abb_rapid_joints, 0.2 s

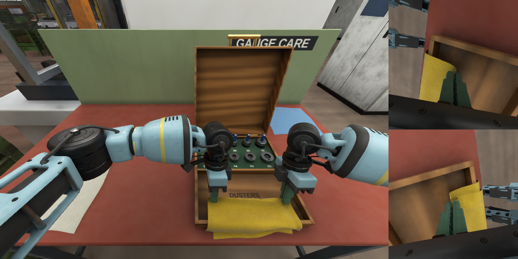R joints 99 58 -88 113 -84 96 -34, 373 -285 56, -34 0 -94, -94 1 34, 2. L joints 102 3 -91 86 -80 89 -7, 376 -61 56, -34 -1 -94, 94 1 -34, 3. Torso joints 445. Base. Head 0 41. Camera 175 0 516, 75 0 -66, 0 -100 0
T_ROB_R: MoveAbsJ [99.2,58.2,-88.3,113.4,-83.5,95.7,-33.8], vmax, fine, tool0;
T_ROB_R: g_MoveTo 2.3;
T_ROB_L: MoveAbsJ [101.8,3.4,-91.4,85.8,-80.0,89.3,-7.2], vmax, fine, tool0;
T_ROB_L: g_MoveTo 2.8;
Set_torso [445.3];
Set_base [0.0,0.0,0.0];
Set_head [0.1,41.3];

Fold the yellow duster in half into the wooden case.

T_ROB_R: MoveAbsJ [98.3,56.9,-88.7,110.6,-84.8,95.1,-35.4], vmax, fine, tool0;
T_ROB_L: MoveAbsJ [101.2,2.8,-91.8,82.7,-80.7,89.1,-9.7], vmax, fine, tool0;
T_ROB_L: g_MoveTo 5.5;
Set_base [0.1,-0.1,0.0];
